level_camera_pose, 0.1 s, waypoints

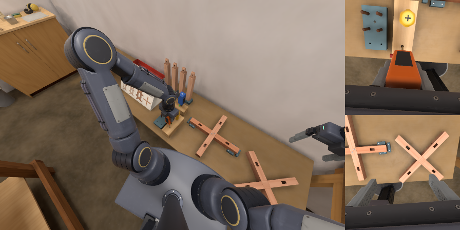R 512 434 113, 0 100 0, 78 0 -62, 100. L -22 636 356, 0 100 0, 77 0 -64, 42. Base. Camera 857, 0 86 51, 100 0 0
R628608278500600500578500438100 L494659339500600500577500436042 B500500500

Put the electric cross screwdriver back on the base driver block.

R628609278500600500578500438100 L494669339500600500577500436032
